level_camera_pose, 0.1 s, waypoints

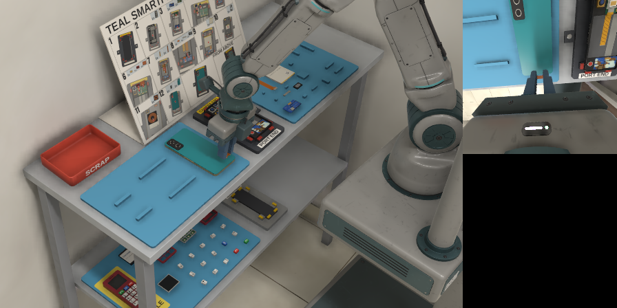R 27 1080 1148, -10 99 9, 62 -1 78, 12. Base. Camera 1134, 3 69 72, 100 -4 0
R507770537490599509562499578012 B500500500

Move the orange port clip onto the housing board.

R497775524489599508563500578007
